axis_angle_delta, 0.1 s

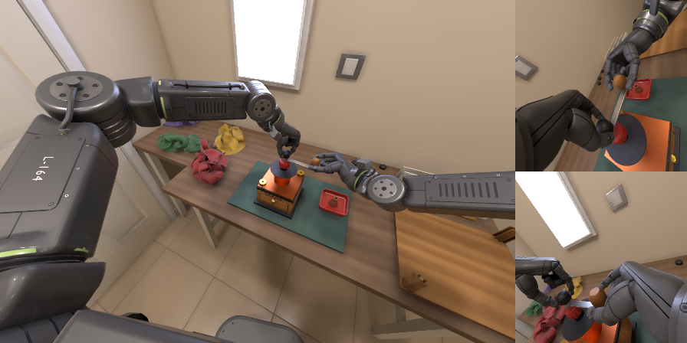R 545 -84 229, 22 91 -36, 97 -24 0, 18, tips 13 18 104, 13 61 105, 5 36 62, -8 34 56, -18 33 50. L 565 -1 238, 0 1 -100, -58 81 1, 11, tips 13 -22 104, 13 -55 105, 5 -37 55, -8 -34 49, -18 -34 44. Base. Camera 135 14 576, 70 13 -70, 18 -98 0

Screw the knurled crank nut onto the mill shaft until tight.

right position: 0.0 0.0 0.0; gripper: 1.8; thumb: 0.0 0.0 0.0; index: 0.0 0.0 0.0; middle: 0.1 0.0 0.0; ring: -0.1 0.0 0.0; little: 0.0 0.0 0.0
left position: 0.0 0.0 0.0; rotation: -0.04 0.03 -1.00 14.0; gripper: 0.0; thumb: 0.0 -0.7 -0.1; index: 0.1 0.7 -0.1; middle: 0.0 0.0 -0.1; ring: 0.0 -0.1 -0.1; little: 0.0 -0.1 -0.1
base: 0.0 0.0 0.0
